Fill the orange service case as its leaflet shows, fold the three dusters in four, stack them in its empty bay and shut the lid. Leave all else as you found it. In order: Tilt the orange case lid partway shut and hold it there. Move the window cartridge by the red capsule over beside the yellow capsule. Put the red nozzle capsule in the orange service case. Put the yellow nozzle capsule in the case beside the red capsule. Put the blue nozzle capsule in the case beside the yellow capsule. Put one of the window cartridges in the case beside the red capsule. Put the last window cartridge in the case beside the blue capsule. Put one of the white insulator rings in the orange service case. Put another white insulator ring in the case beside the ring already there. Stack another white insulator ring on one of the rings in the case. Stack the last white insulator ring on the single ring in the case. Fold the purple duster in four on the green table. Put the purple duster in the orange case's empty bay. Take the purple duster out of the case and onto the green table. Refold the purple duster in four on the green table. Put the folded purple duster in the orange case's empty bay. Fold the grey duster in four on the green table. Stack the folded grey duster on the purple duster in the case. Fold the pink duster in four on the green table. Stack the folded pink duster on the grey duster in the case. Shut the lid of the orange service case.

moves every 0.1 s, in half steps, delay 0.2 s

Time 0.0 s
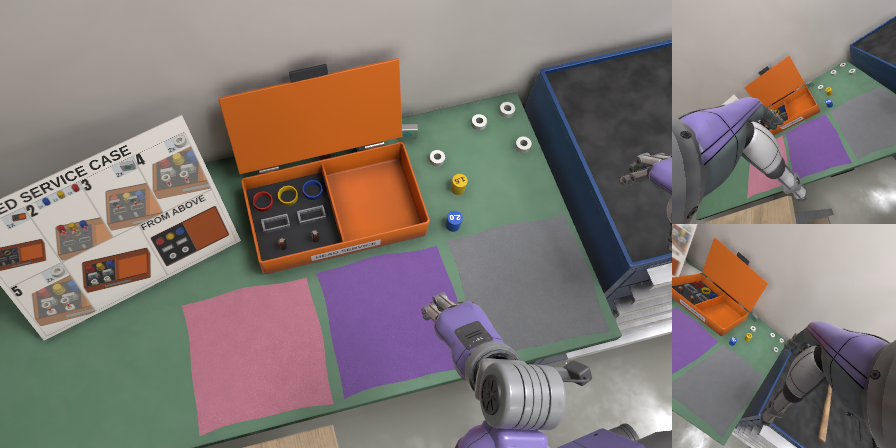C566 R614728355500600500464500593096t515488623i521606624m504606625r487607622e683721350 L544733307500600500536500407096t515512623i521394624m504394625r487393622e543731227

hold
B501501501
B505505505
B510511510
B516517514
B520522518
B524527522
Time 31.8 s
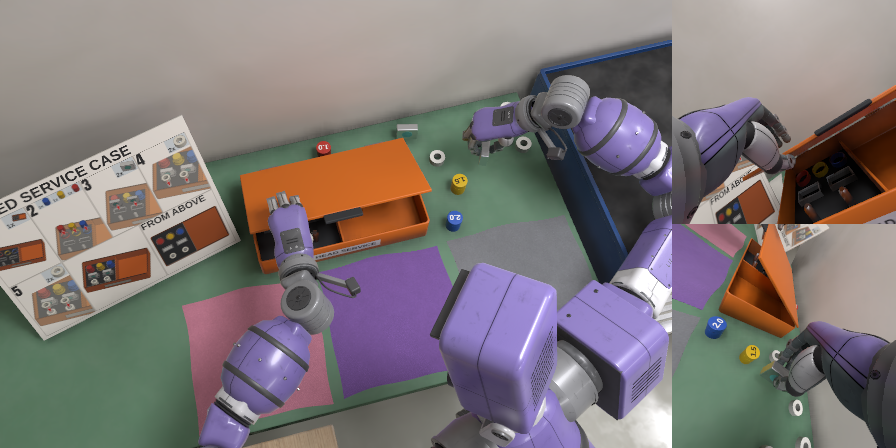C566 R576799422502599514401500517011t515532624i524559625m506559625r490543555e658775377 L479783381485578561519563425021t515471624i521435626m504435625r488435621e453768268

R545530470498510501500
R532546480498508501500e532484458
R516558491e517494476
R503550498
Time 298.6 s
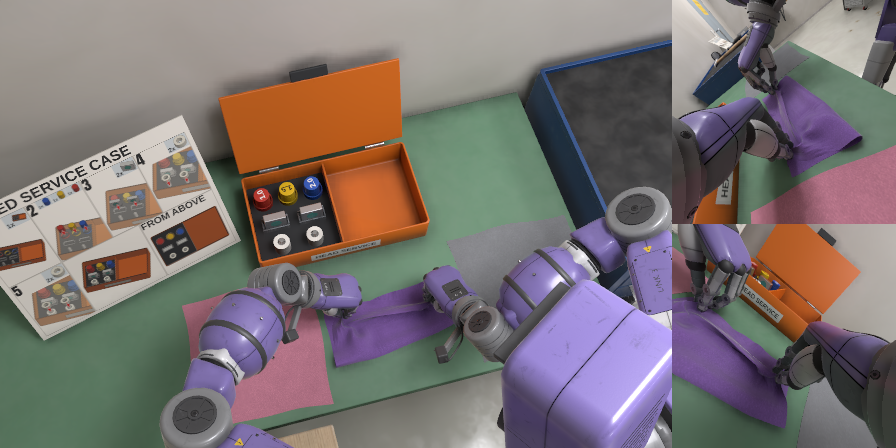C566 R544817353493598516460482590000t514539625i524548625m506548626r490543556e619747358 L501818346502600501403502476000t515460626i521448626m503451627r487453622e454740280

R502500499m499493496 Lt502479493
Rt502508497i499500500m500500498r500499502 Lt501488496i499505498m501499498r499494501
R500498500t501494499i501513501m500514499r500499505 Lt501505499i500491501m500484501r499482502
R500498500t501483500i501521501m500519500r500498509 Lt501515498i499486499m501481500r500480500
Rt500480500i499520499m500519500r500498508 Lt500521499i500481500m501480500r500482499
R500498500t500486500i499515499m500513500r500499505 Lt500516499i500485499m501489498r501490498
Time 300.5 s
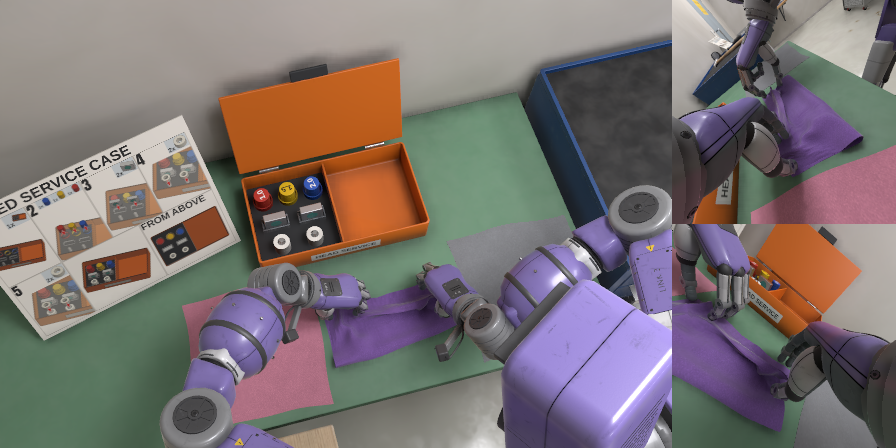C566 R544816353493598516460483590036t515521624i524572625m506572625r490540566e620747358 L501818346501600501403502476036t515479624i521427625m504428626r488427621e454740281

hold
R500496500t500497500i500503500m500503500 L500498500t500503500i500497500m500497500r500497500
R498474501496500498500t500494500i500506500m500506500 L500482500t500506500i500494500m500494500r500494500
R502450503492500496500e509458509 L500464500
R516446508489500495500e525448507 L496458498
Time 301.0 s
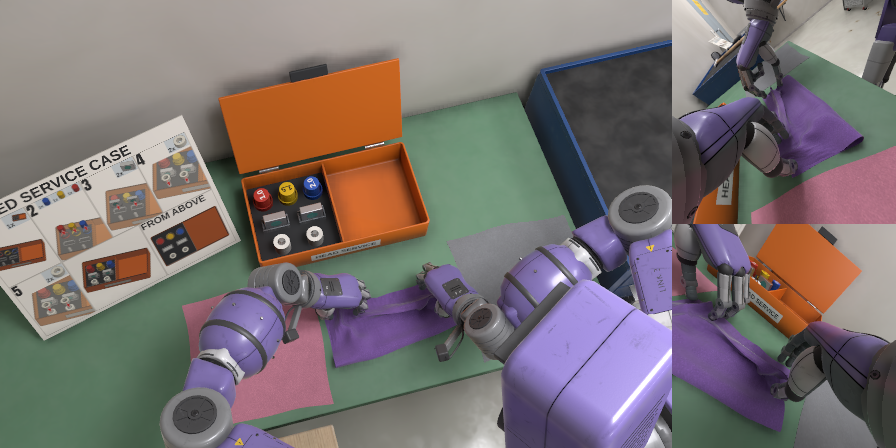C566 R544815353493599516460483590039t515520624i524574625m506574625r490540566e620746358 L501818347502600501403502476039t515480624i521426625m504426626r488426621e453740280

R532456514489500495500 L490460497
R547468521492500496500 L485462496
R552474525495500496500 L479466495
R555478525496500498500 L473472492
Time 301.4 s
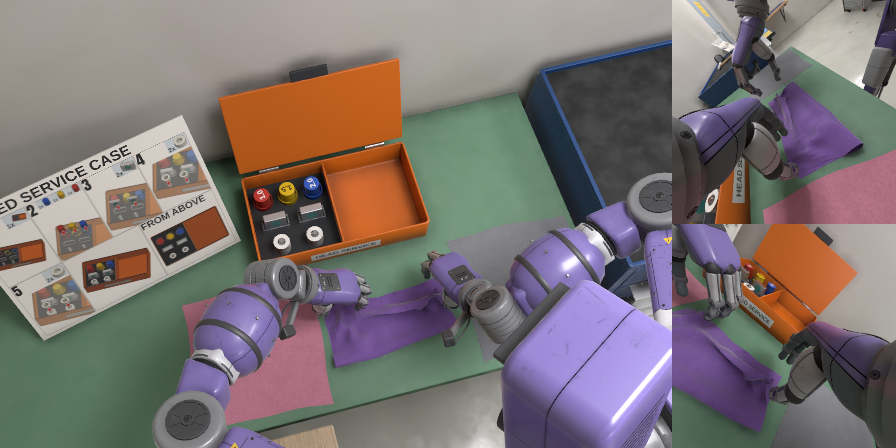C566 R549805355496600509460490591048t515515624i524578625m506578625r490540566e629736359 L500809346501600501403502476047t515484624i521422625m504422626r488422621e452736278

R557480526496500498500e571470479 L464476491
R556482524494500499500 L460480489
R555482525493500497500 L460482489
R557482526 L460482489
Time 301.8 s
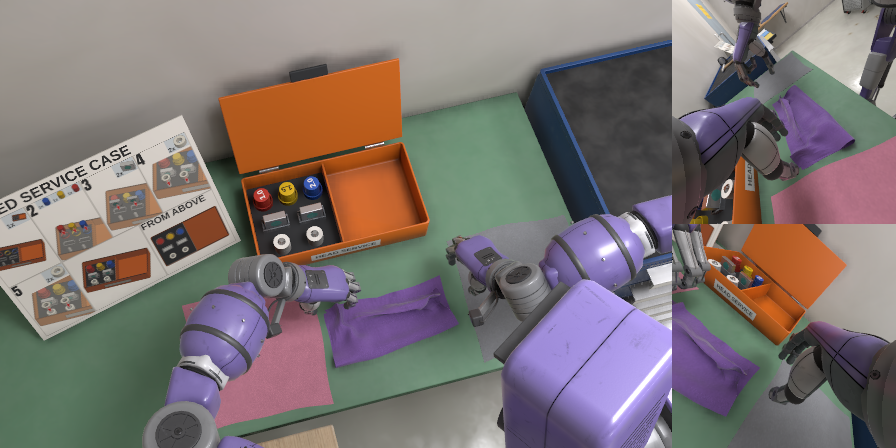C566 R562800361498600505459495591048t515515624i524578625m506578625r490540566e644731354 L492803344502600501403502476047t515484624i521422625m504422626r488422621e450734273

R551484523496500498500 L464484491e495488486
R532490514 L477490495
R512496506 L492496499
hold
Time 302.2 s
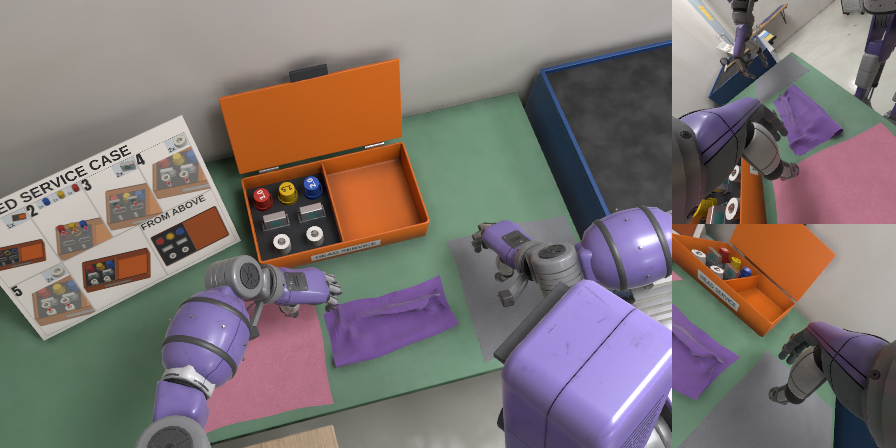C566 R572797365499600502459498591048t515515624i524578625m506578625r490540566e656728348 L486799342502600501403502476047t515484624i521422625m504422626r488422621e448732270

hold
R479506488502504499500t500505500i500497500m500498500
R459514473503506500500t500510500i500492500m500492500
R448520468501508502500t500513500i500488500m500488500e427514539
